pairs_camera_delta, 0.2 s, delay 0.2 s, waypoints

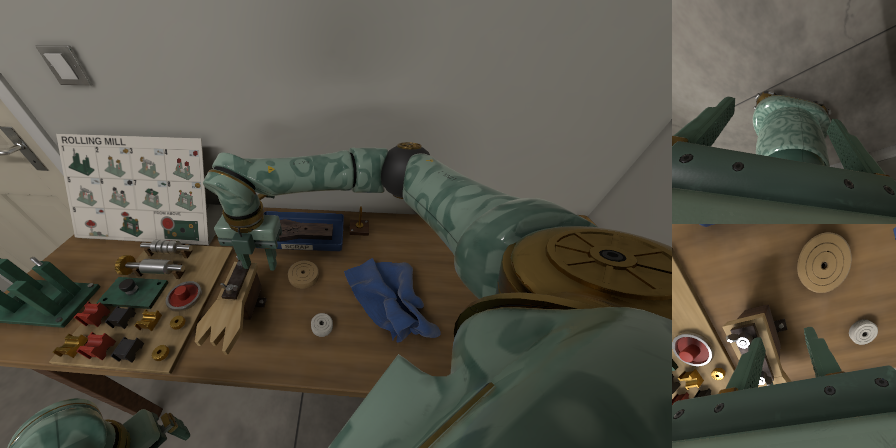R -166 84 554, 0 75 67, 100 6 -6, 47. L -321 410 433, 0 75 67, 70 -48 53, 110. Base. Head -46 42. Camera 1374, 0 -74 -67

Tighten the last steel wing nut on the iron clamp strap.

R: position x=-33 y=+8 z=-8 rotation rx=+0.1 ry=+0.5 rz=-0.6 grip=-1 | L: position x=-1 y=+1 z=+0 | base forward=+0 left=+0 turn_left=+0.1
